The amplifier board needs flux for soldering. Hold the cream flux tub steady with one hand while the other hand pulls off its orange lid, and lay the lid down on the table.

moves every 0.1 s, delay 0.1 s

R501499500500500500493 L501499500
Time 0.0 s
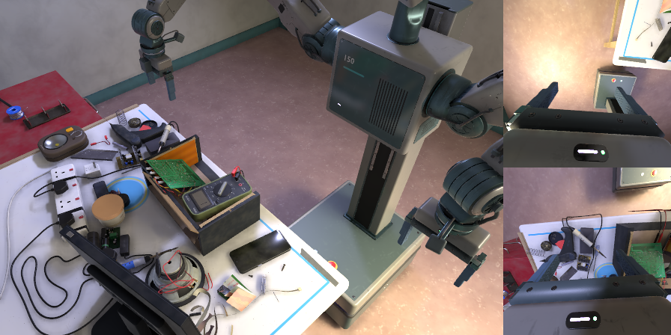C545 R428673508500600500566500425110e484581570 L585664349500600500434500575110e655559379

R503499502496503498500 L503500501502502504500
R506501504491508495500 L505502502506505510500
R508502506484513491500 L506504503510509518500
R510502506478518488500 L505505504512513524500
R509502504474520486500 L502506504512516529500
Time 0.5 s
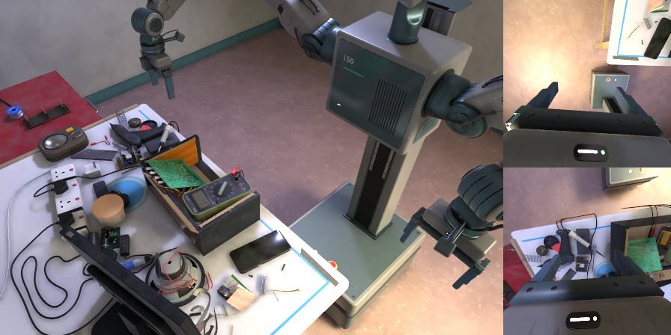C545 R430674510507599486556484419103e484590582 L586665350485598509442484580110e672571372

R505503500473521485500 L496506504510517531500
R501503496473521484500 L490506504508517531500
R497504493476518485500 L485505503505515529500
R494504492479516486500 L483504502503514526500
R492503492481514487500 L482502502502512524500
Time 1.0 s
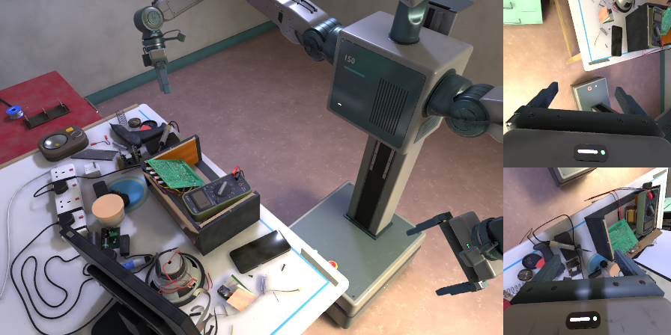C545 R430676509517585450527447419103e484623600 L583668351452584526472457586110e696615361

R490503490482514487500e497591506 L481501501501511523500e505607487
R488503488483513487500e495594497 L478500501500511523500e495612488
R486505484483513486500e494584489 L475499501499511523500e488600491
R482506481484514485500 L471499499497511524500e478589494
R476509476483516482500 L464497498496510526500
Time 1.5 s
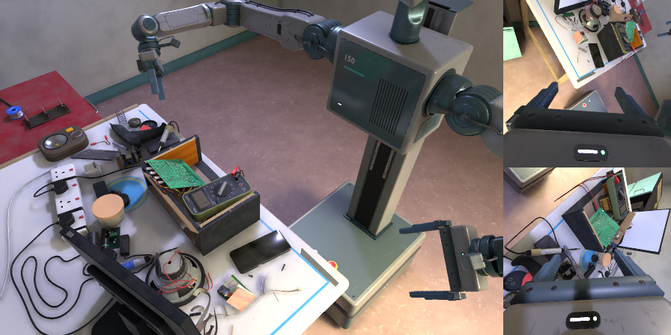C545 R425678504520567428500427432103e483655600 L574668351433565535501453588110e695653356

R470511470483517479500 L456495498495510529500
R464515461484518476500 L446491497494510530500
R460518452486518473500 L436489496493510530500
R457522442489518470500 L427486496492509530500
R457525434493518467500 L419483498492507528500
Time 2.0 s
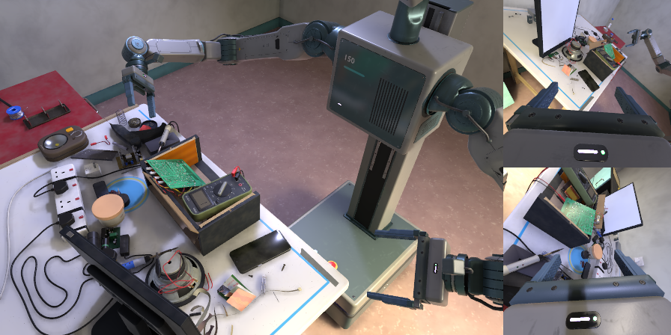C545 R410684489518544412460421453103e477686577 L553665349417538541529467590110e668693356

R459527426497517465500 L413479501492506526500
R464528421502516464500 L410477504492505521500
R470529417506515463500 L409477507492505517500
R478530415511514463500 L409478510493504512500
R486529418514512464500 L410479514493504508500
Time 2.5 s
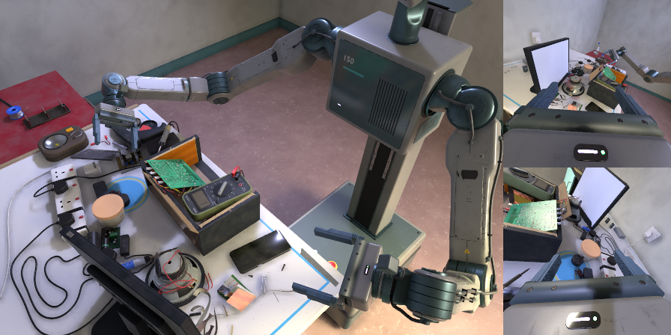C545 R396696458519537409419453465103e469696538 L517658349413518545543487589110e618710364

R494526426516510468500 L411480518493503505500
R499522439517508473500 L412482523492503501500
R503518453515507479500 L413485527491504497500
R505513466513505485500 L415488532490504493500
R505509477509504490500 L417493536489505489500
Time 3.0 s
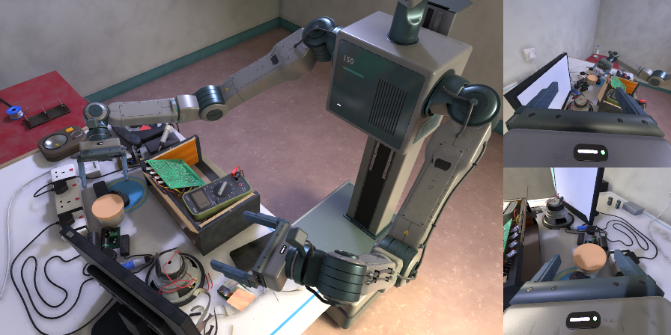C545 R394705434524547415405493469103e466689512 L482652358415522548549497587110e578701376

R504504485506502494500 L422498538488505486500
L432503537488505483500
L444507533488504483500
L458509527489503483500
L470510520490502486500
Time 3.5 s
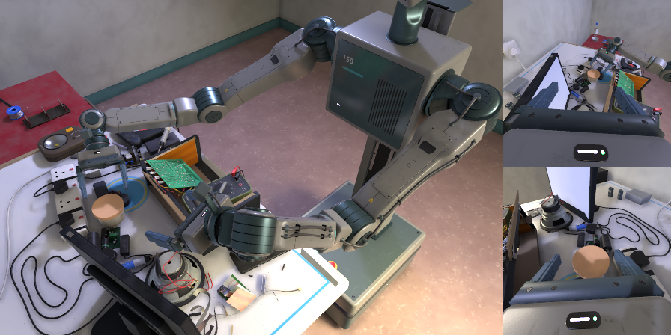C545 R395707430525550417404500470103e466687508 L455653372426546549555500584110e554682388

R502498500500500500500 L481508513492501489500
L489506508495501492500
hold
hold
hold
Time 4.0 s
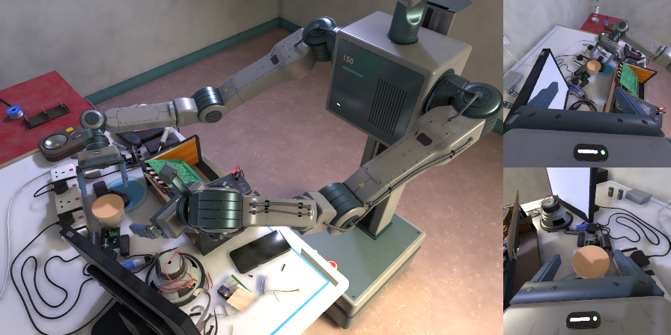C545 R395707430526550417404500470103e466687508 L449655375432557546556500583110e549675391

hold
R502498500
hold
R503497500 L502498500
L503497500
R504496500
R503497500
hold
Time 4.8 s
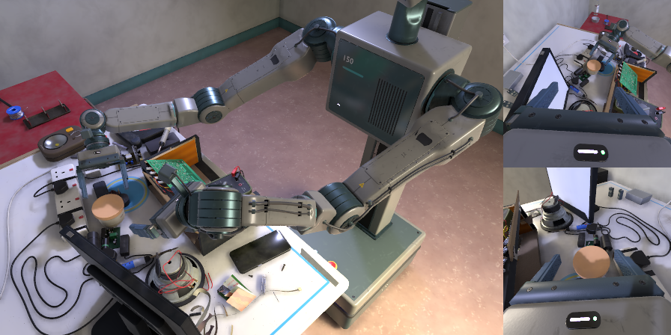C545 R395706430526550417405500470103e466687508 L449655375432557546556500583110e549675391

hold
R501504499500501500500
R501511498
R500519496500502500500
R500525495500503500500
R500530495500503500500
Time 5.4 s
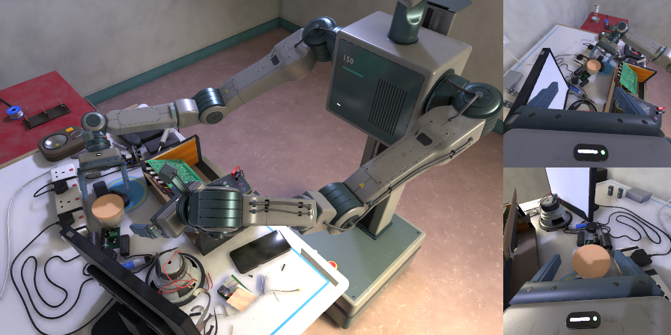C545 R395710429525550417404500472103e467688507 L449655375432557546556500583110e549675391

R499531495500503500500
R499529495500503500500
R500526495501503500500
R501520496
R501514497500502501500
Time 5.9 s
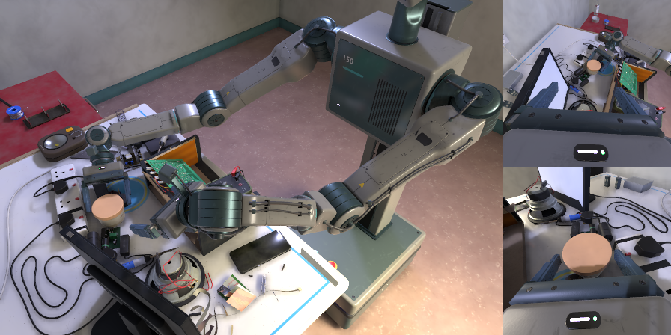C545 R394722427521550416403500475103e468689505 L449655375432557546556500583110e549675391

R501507498
hold
hold
hold
hold
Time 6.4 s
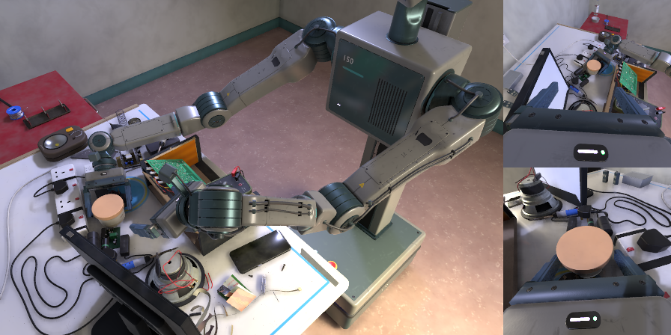C545 R394726426520550416403499477103e468689505 L449655375432557546556500583110e549675391

R502498501501500500460
R502498501501500500460
R502498501500500500460
hold
R502498500500500500460
R502498500500500500490
R502492500500500500490
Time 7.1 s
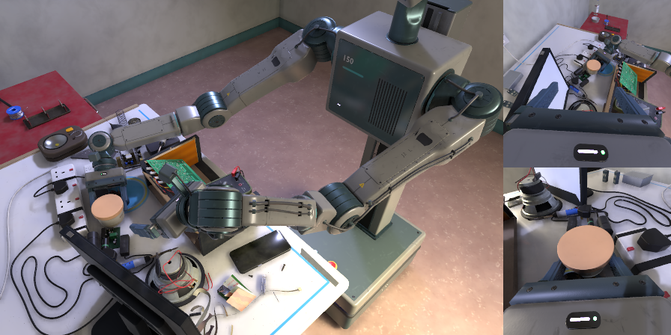C545 R394726427520550416403500477076e468689505 L449655375432557546556500583110e549675391

R503480500500500500490 L502499500
R503464500
R503449500
R506439498500499500500
R510435493499497500500
